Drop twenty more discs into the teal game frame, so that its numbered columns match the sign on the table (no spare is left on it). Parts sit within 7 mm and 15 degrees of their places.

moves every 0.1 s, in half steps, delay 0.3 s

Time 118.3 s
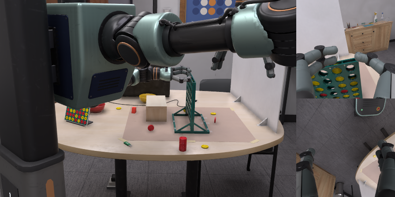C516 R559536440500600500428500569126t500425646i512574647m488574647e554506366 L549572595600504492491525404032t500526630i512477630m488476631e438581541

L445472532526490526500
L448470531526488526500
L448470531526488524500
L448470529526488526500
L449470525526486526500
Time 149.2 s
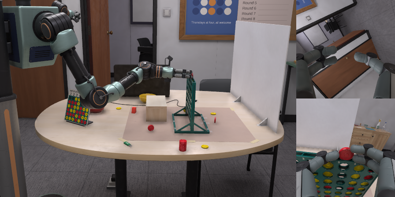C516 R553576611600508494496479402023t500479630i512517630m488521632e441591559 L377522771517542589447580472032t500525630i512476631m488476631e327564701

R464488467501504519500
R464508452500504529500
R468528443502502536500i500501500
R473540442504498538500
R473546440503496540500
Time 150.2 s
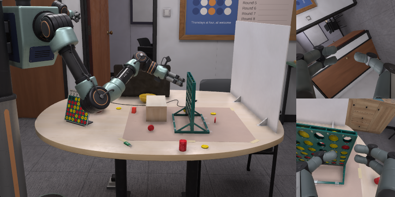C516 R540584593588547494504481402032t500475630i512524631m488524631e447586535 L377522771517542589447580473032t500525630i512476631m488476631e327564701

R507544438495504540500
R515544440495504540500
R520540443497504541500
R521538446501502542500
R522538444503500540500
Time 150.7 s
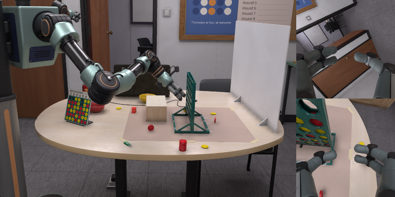C516 R539598577566575491507482402032t500475630i512524631m488524631e459567515 L377522770517542589447580473032t500525630i512476631m488476631e327564701

R516534442508500540500
R509532438510500538500
R498526433512500539500
R485522427510502538500
R476520431507504533500
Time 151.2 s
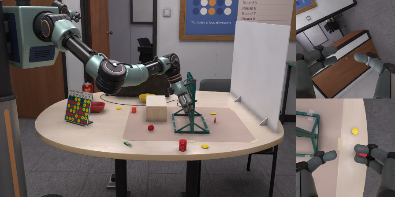C516 R544609562534593491511487402032t500475630i512524631m488524631e466557512 L377522771517542589447580472032t500525630i512476631m488476631e327564701

R471522440505506526500
R476528458503504518500
R485530479502502509500
R491520493
hold
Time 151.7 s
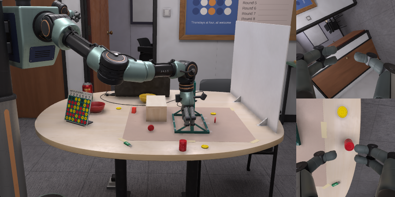C516 R540616545504600499511499401032t500475630i512524631m488524631e468548507 L377522770517542589447580473032t500525630i512476631m488476631e327564701

hold
hold
hold
hold
R498524501
R496550501
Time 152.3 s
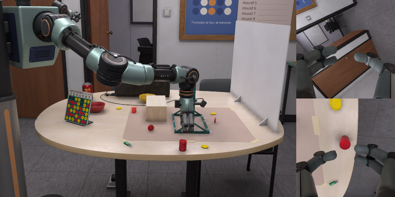C516 R538621542500600500510500401032t500475630i512524631m488524631e467550508 L377522770517542589447580472032t500525630i512476631m488476631e327564701

R496556501500502500500
R498546501
R498532501
R498518499
hold
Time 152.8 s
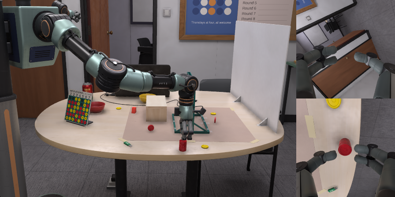C516 R538630542499600500510500400032t500475630i512524631m488524631e466556511 L377522770517542589447580472032t500525630i512476631m488476631e327564701

hold
hold
R498498499t500506500i500495500m500495500
hold
Ri500495500m500495500
Rt500499499i500500499m500499499
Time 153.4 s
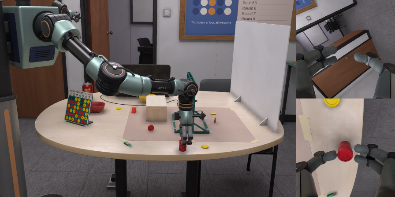C516 R538634542500600500509500400032t500475630i512524631m488524631e465560514 L377522770517542589447580473032t500525630i512476631m488476631e327564701

Rt500500498i500500499m500497498
Rt500501498i500500499
R498492499t500503499i500498500m500497499
R498482499
R502464507499500496500t500504499i500498500m500496499
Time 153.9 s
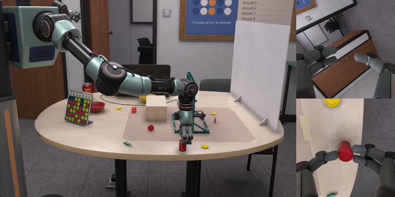C516 R538634542500600500509500400025t500478629i512519630m488521630e465560514 L377522770517542589447580472032t500525630i512476631m488476631e327564701

R505448518498500491500i500498499m500495498
R508442538497500482500t500505498i500497499m500494498
R511446563494498471500
R509448577493498465500
R504446576492500462500m500493498
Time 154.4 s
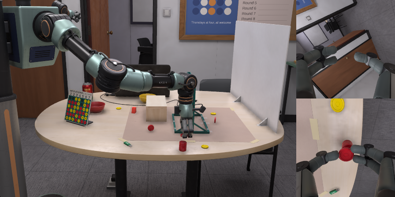C516 R539626545504600499509498400023t500479629i512517629m488521631e466556511 L377522770517542589447580473032t500525630i512476631m488476631e327564701

R496440565492502462500
R488432557494502461500
R481426553495500459500
R476424549497498460500
R476430549501498461500
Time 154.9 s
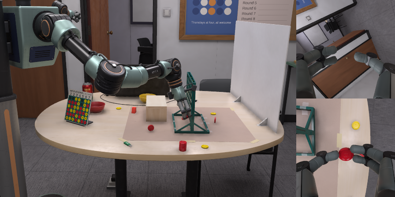C516 R542612563536593492507488401023t500479629i512516629m488521631e465558511 L377522771516542589447580472032t500525630i512476631m488476631e328564701

R480434548505498462500
R484440550506496462500
R492444552506494462500
R500448552506492462500
R507452550506494462500
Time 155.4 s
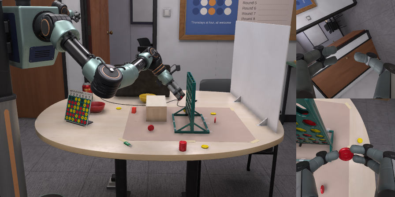C516 R537593577566575492504486401023t500479630i512516629m488521631e462562511 L377522771516542589447580472032t500525630i512476631m488476631e328564701

R513454549505496460500
R518456547503498459500
R523458544499502460500
R527460543495504459500
R529464545492504460500
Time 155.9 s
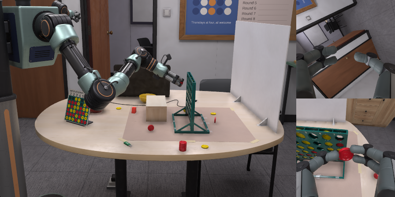C516 R539580591588548499505490401023t500479629i512516629m488521631e454578523 L377522771516542589447580472032t500525630i512476631m488476631e328564701

R530468548490504460500
R532478550489502464500
R531494552490498468500
R528510541492496477500t500506498m500492496
R524522525494496486500
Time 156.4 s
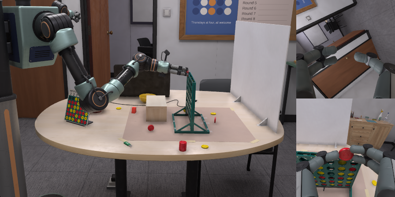C516 R548570603599515495497484401022t500479629i512516629m488521631e443590547 L377522771517542589447580472032t500525630i512476631m488476631e328564701

R516520511498496493500
R506510502
hold
hold
hold
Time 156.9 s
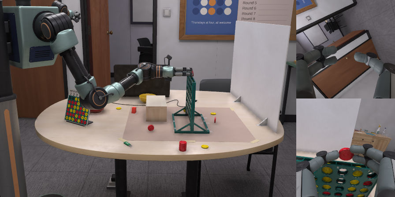C516 R554573611600500497497479402022t500479630i512516629m488521631e441591558 L377522771517542589447580472032t500525630i512476631m488476631e327564701

R499502498499502510500
R499506498500502521500
R498506499501502519500
R498508499
R499508498
R499506498
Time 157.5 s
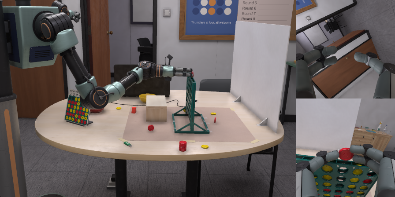C516 R554574611600507496498479402022t500479630i512516629m488521631e442590558 L377522771517542589447580472032t500525630i512476631m488476631e327564701

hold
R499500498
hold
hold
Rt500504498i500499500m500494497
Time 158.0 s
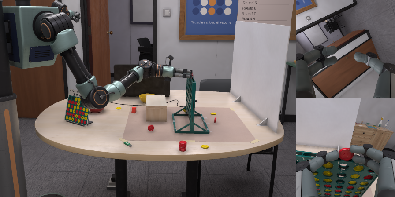C516 R554576611599511496498479402022t500479630i512516629m488521631e442590558 L377522771517542589447580472032t500525630i512476631m488476631e327564701

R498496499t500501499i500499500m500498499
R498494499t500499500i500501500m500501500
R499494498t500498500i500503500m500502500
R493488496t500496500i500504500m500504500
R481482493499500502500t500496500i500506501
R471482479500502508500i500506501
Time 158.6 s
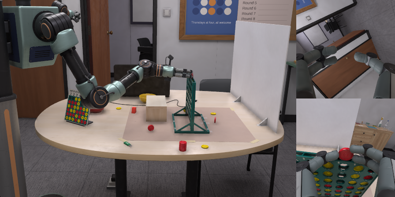C516 R554576611599511496498479402023t500478630i512516629m488521631e442590558 L377522771517542589447580472032t500525630i512476631m488476631e327564701

R463488461501504517500t500499500
R463504446501502527500m500500499
R463522438500500535500
R468534437501498540500
R470540437501496540500
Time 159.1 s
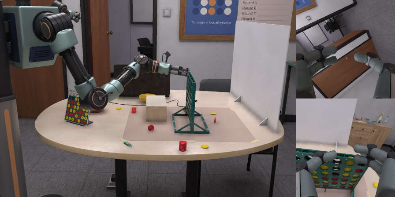C516 R547573606598520494499479402032t500474630i512523630m488525631e441591554 L377522771517542589447580472032t500525630i512476631m488476631e327564701

R471540440501496540500
R475540441501498540500
R481540441499500539500
R490540441497504541500
R500540440493506540500
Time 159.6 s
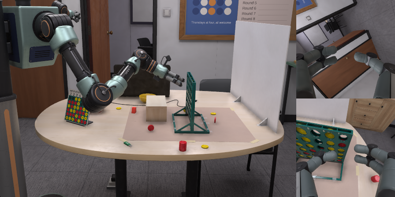C516 R539583590586552497509481402032t500474630i512523630m488524630e450583530 L377522771517542589447580473032t500525630i512476631m488476631e327564701

R510542441493506540500
R519544441493504540500
R525542441495502540500
R526544443497500541500
R523544446501500540500
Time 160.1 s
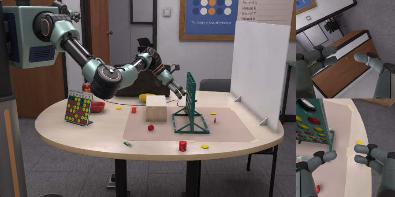C516 R538596575563578492512480403032t500474630i512523630m488524630e461563512 L377522771517542589447580473032t500525630i512476631m488476631e327564701

R516544442504498538500
R509542440508496538500
R496538434508496538500
R484534431509498536500
R478532431507498533500
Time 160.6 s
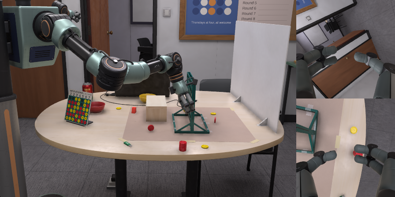C516 R544608560531595492519486403033t500474630i512523630m488524630e467554511 L377522771517542589447580472032t500525630i512476631m488476631e327564701

R474532443507498527500
R480534461503500518500
R486532482502500509500
R493520496
hold
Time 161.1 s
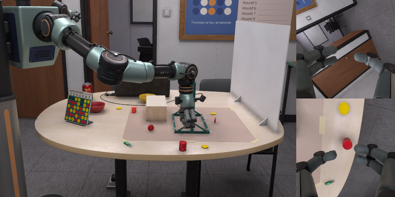C516 R539618544502600499523499403032t500474630i512524630m488524630e468549507 L377522770517542589447580473032t500525630i512476631m488476631e327564701

hold
hold
hold
R497526497
R497552497500502500500
R496556501
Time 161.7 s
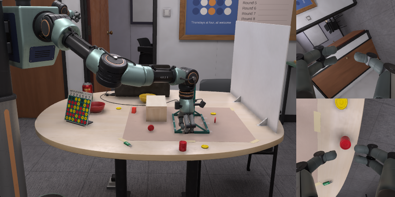C516 R538622543500600500523500403032t500474630i512524630m488524630e467551508 L377522770517542589447580472032t500525630i512476631m488476631e327564701

R498544501
R498530499
R496520499
R496508499
hold
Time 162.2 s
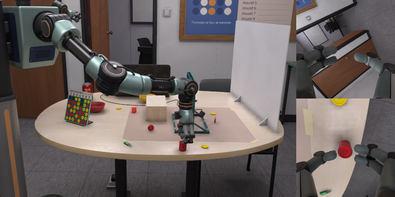C516 R538634542500600500522500403032t500474630i512524630m488524630e465559513 L377522770517542589447580472032t500525630i512476631m488476631e327564701

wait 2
Rt500506499i500495500m500495500
R500496500
Rm500495500
Rt500499500i500501500m500499500
Rt500500499i500500499m500498499
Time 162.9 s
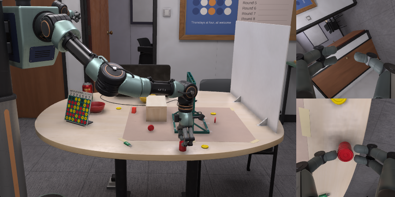C516 R538636542500600500522500403028t500477630i512522630m488522631e465561514 L377522770517542589447580473032t500525630i512476631m488476631e327564701

Rt500502498i500498499m500496498
Rt500504498i500497499
hold
R498490499t500503500i500499500
R500480500501500498500
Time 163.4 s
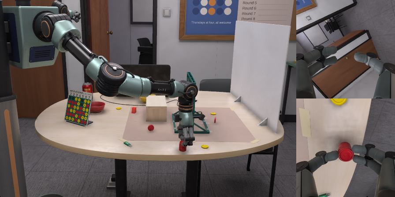C516 R538636542500600500522500403025t500478629i512519630m488521631e465561515 L377522770517542589447580472032t500525630i512476631m488476631e327564701

R503464505499502496500t500503499i500499500m500496499
R506448516500502492500i500498500m500495499
R510442538500504485500t500504498i500497499
R513446564497506474500t500505498m500494498
R511452578495508465500i500496499
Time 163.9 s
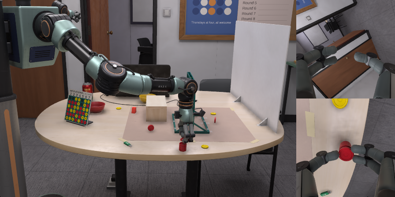C516 R539631543502600499522499402023t500479630i512518630m488521631e465559513 L377522770517542589447580473032t500525630i512476631m488476631e327564701

R506454574494508463500
R497450562492508462500
R490446551492506462500
R485442546494506461500
R481440547497504460500t500504498i500498499m500496499
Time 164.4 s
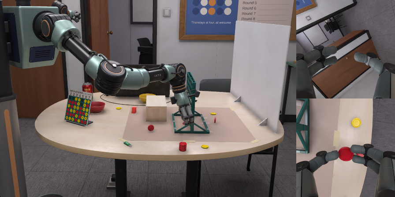C516 R542618560528596495514490402023t500479630i512517630m488520631e465558512 L377522771516542589447580472032t500525630i512476631m488476631e328564701

R481442545499500460500
R482440549501498461500t500505498
R485444552505496462500
R489446555506494462500
R493448554505492462500t500505497m500496498
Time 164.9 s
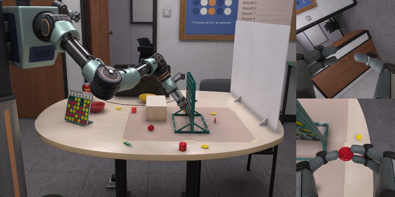C516 R539602573560580490506483402023t500479630i512517630m488520631e461563512 L377522771516542589447580472032t500525630i512476631m488476631e328564701

R499448556503490461500i500497498m500495498
R503448555503492461500t500506497
R510446553501494461500
R515446550497498460500
R520448547495502459500
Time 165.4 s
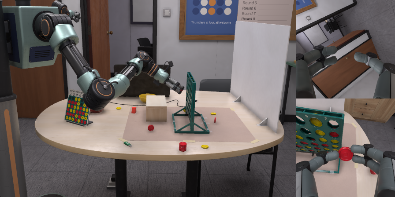C516 R539588588583555497507485401023t500479630i512517630m488520631e453577521 L377522771516542589447580472032t500525630i512476631m488476631e328564701

R526450547497502460500
R530452548497502458500
R535464547496502462500
R538480548497500466500
R534498541499498475500
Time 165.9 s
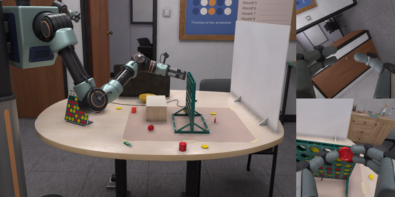C516 R545574601597523497501480402023t500479630i512517630m488520631e443589542 L377522771517542589447580472032t500525630i512476631m488476631e328564701

R528514527500496485500
R518516511
R506508500501498498500
hold
hold
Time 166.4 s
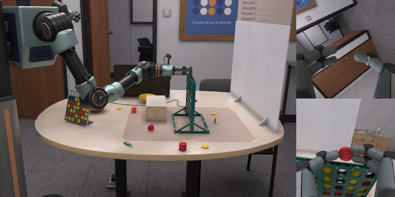C516 R554572611600501497497479402023t500479630i512517630m488520631e441591557 L377522771517542589447580472032t500525630i512476631m488476631e327564701

hold
R499504496500492500500
R499510496500484500500
R499512496500488500500
R499510496
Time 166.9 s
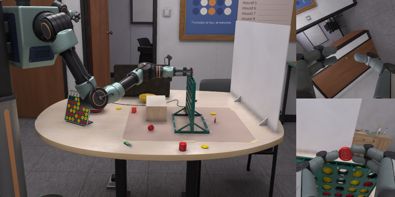C516 R554573612600500498499479402023t500479630i512517630m488520631e441591557 L377522771517542589447580472032t500525630i512476631m488476631e327564701

R499508498
R500506500
hold
R499500498
hold
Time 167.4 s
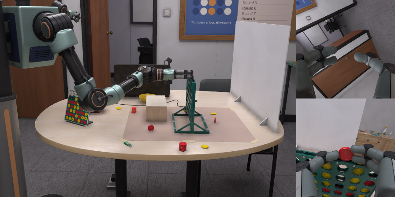C516 R554576611600500505505479402023t500479630i512517630m488520631e441591552 L377522771517542589447580472032t500525630i512476631m488476631e327564701

R499498498
Rt500505497i500498499m500496498
R498496499t500502500i500499500m500499500
R499494498t500499500i500501500m500501500
R499494498t500498500i500502500m500502500
R499494498t500496500i500504500m500504500
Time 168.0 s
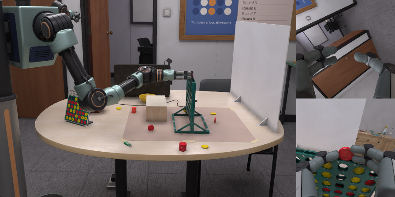C516 R554576611600500505505479402023t500479630i512517630m488520631e441591552 L377522771517542589447580472032t500525630i512476631m488476631e327564701

R490490497t500496500i500505500
R482482491499500502500i500505501
R474480476500504508500t500499499
R468482460501506517500t500500499
R465498447501506527500m500500499
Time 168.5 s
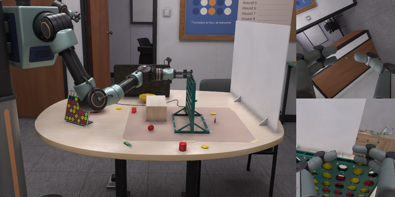C516 R553575611600500505505479402031t500475630i512521630m488524631e441591551 L377522771517542589447580472032t500525630i512476631m488476631e327564701

R468514443501504534500
R470524444502502538500
R471530448501500540500
R470534450501500540500
R472534453504500538500
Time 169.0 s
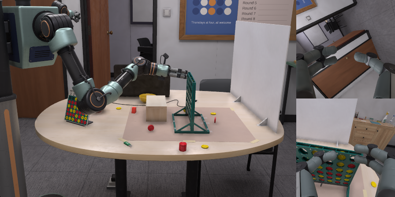C516 R545575599598522502506481402032t500474629i512523631m488524630e442589540 L377522771517542589447580473032t500525630i512476631m488476631e327564701

R476534452502504538500
R482536447499506539500
R490538445497510539500
R501540444495510538500
R511542445494510538500
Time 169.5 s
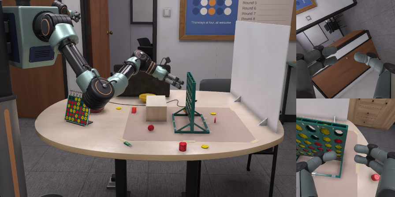C516 R537585587584554501511485402032t500474629i512523631m488524630e453575518 L377522771517542589447580473032t500525630i512476631m488476631e327564701

R519540447494508538500
R525542447494506538500
R527544447497504539500
R524544451502502538500
R520546450504500538500
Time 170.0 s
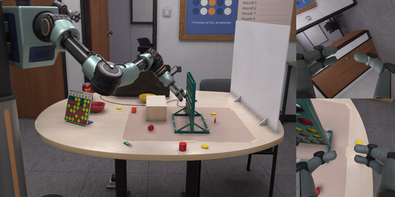C516 R540597572561579492508484402032t500474629i512523631m488524630e462558509 L377522771517542589447580473032t500525630i512476631m488476631e327564701

R510544449506500537500
R501540444508500538500
R491536437508500538500
R481534434509502536500
R477532435508504531500
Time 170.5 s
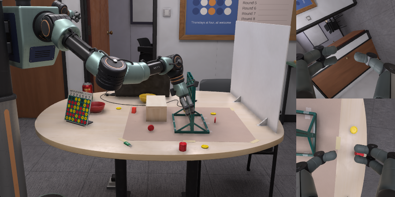C516 R544610559530595494512490401032t500474629i512523631m488524630e466554510 L377522771517542589447580473032t500525630i512476631m488476631e327564701

R474532443505506526500
R480532461503504518500
R486532482502502509500
R491520493
hold
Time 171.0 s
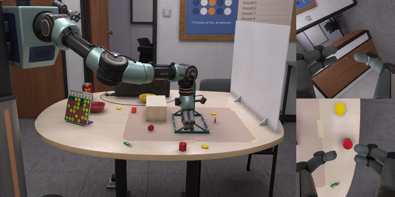C516 R539620544503600500510499401032t500474629i512523631m488524630e467550508 L377522770517542589447580473032t500525630i512476631m488476631e327564701

hold
hold
R498524499
R500552500
R499558502499500502500
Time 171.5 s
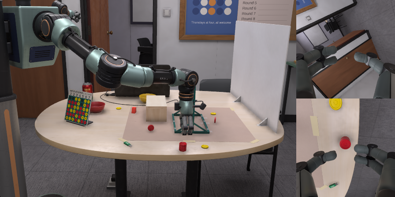C516 R538623542500600500510500400032t500474629i512523631m488524630e467552508 L377522770517542589447580472032t500525630i512476631m488476631e327564701

R498546501
R498532501498500499500
R498518499
R498506499
R496502499
